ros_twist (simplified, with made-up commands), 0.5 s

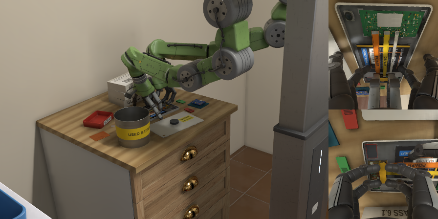R 503 60 906, 0 -6 -100, 13 99 -6, 7, tips 18 -13 130, 18 11 130, -18 11 130, -18 -12 130. L 510 132 913, -2 -27 -96, 99 -13 2, 126, tips 19 90 138, 18 -90 139, -18 -37 147, -18 45 148. Base. Camera -632 1230 1628, 63 -65 -41, -74 -67 -6

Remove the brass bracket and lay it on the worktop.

right_twist: {linear: {x: 0.001, y: 0.001, z: 0.027}, angular: {x: 0.12, y: -0.02, z: 0.00}}
right_gripper: {position: 0.000}
right_thumb: {thumb_x: 0.000, thumb_y: 0.000, thumb_z: -0.002}
right_index: {index_x: 0.000, index_y: 0.000, index_z: 0.000}
right_middle: {middle_x: 0.000, middle_y: 0.000, middle_z: 0.000}
right_ring: {ring_x: 0.000, ring_y: -0.002, ring_z: 0.000}
left_twist: {linear: {x: 0.000, y: 0.000, z: 0.000}, angular: {x: 0.00, y: 0.00, z: 0.00}}
left_gripper: {position: 0.126}
left_thumb: {thumb_x: 0.000, thumb_y: 0.000, thumb_z: 0.000}
left_index: {index_x: 0.000, index_y: 0.000, index_z: 0.000}
left_middle: {middle_x: 0.000, middle_y: 0.000, middle_z: 0.000}
left_ring: {ring_x: 0.000, ring_y: 0.000, ring_z: 0.000}
cmd_vel: {linear: {x: 0.000, y: 0.000}, angular: {z: 0.000}}
